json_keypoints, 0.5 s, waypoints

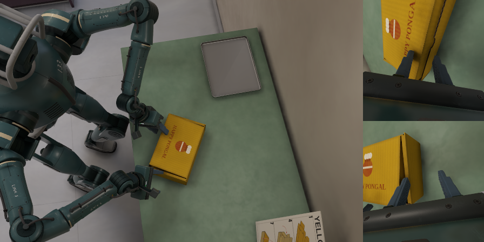R 514 -148 874, 41 34 -85, 13 -94 -31, 59. L 461 34 895, 49 -1 -87, -87 1 -49, 40. Base. Camera 710 -394 2215, -13 35 -93, 95 31 -2
{"right": {"points": [464.9, -188.4, 975.3, 509.0, -110.5, 886.1, 519.3, -185.2, 861.3]}, "left": {"points": [402.2, 34.9, 999.6, 435.2, 34.1, 880.3, 487.5, 33.7, 910.0]}, "base": [0.0, 0.0, 0.000]}

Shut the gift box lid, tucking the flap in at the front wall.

{"right": {"points": [465.3, -186.3, 974.8, 509.5, -109.4, 884.8, 519.7, -184.5, 860.7]}, "left": {"points": [404.5, 33.8, 985.4, 436.4, 33.5, 865.8, 489.0, 32.9, 895.0]}, "base": [0.0, -0.1, 0.000]}
